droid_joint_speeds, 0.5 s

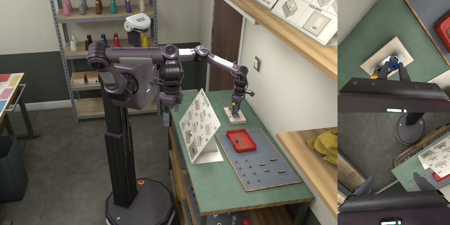R joints -1 146 17 104 -84 57 117, 396 -348 496, 0 0 -100, 0 100 0, 110. L joints 84 45 -111 47 -69 14 -100, 567 460 88, -1 0 -100, -26 -97 0, 26. Torso joints 845. Base. Camera 792 -1379 1238, -31 78 -55, 93 36 -1

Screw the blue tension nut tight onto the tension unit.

[0.00, 0.00, 0.00, 0.00, 0.00, 0.00, -0.01, 0.00, 0.20, -0.04, -0.46, 0.12, 0.22, 0.25, -1.34, 0.62, -0.002, 0.000, 0.000, 0.000]
